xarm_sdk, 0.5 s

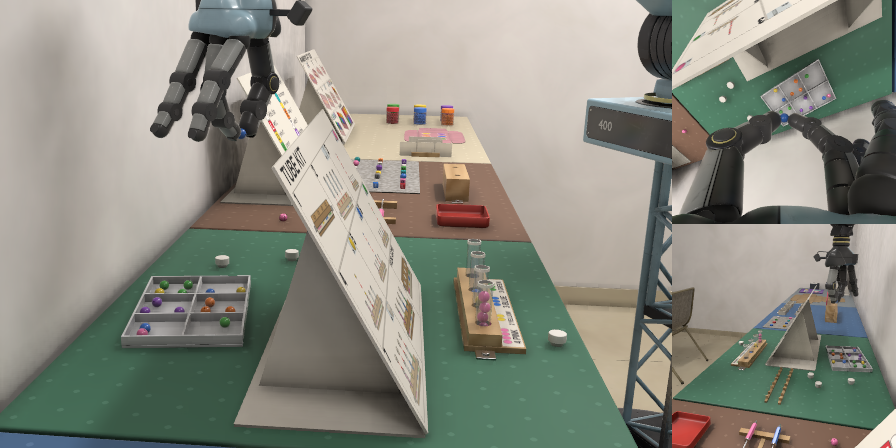R 849 76 261, 0 -1 -100, 77 63 -1, 8, tips 0 -16 176, 30 115 164, 0 15 178, -30 114 166. Base. Camera 1054 1055 402, -31 -91 -27, -95 32 1
arm.set_servo_cartesian([848.9, 76.2, 261.0, -179.7, 0.3, 129.4])
arm.set_gripper_position(46)
arm.move_thumb(0.0, -16.2, 175.7)
arm.move_index(30.3, 115.0, 164.0)
arm.move_middle(0.0, 15.4, 178.2)
arm.move_ring(-30.3, 113.6, 166.2)
base.move(0.0, 0.0, 0.0)

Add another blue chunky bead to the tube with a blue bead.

arm.set_servo_cartesian([722.7, 100.3, 321.4, -179.4, 0.1, 124.3])
arm.set_gripper_position(0)
arm.move_thumb(0.0, -14.4, 175.2)
arm.move_index(30.3, 115.8, 163.7)
arm.move_middle(0.0, 11.6, 177.4)
arm.move_ring(-30.3, 119.1, 161.4)
base.move(0.2, 0.0, 0.0)
